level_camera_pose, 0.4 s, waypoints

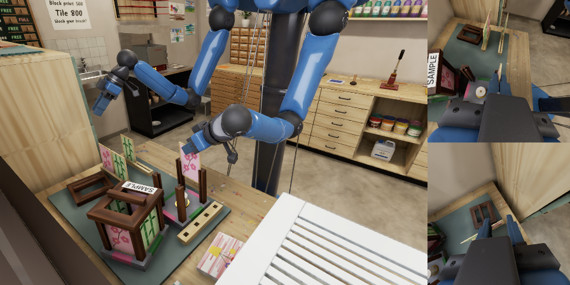R -446 313 813, -55 77 -34, -52 0 85, 35. L -80 360 606, -61 64 47, 61 0 79, 6. Base. Camera 590, 0 49 87, 100 0 0
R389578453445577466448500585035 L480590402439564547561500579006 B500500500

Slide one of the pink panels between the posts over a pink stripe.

L480604401439564547561500579000
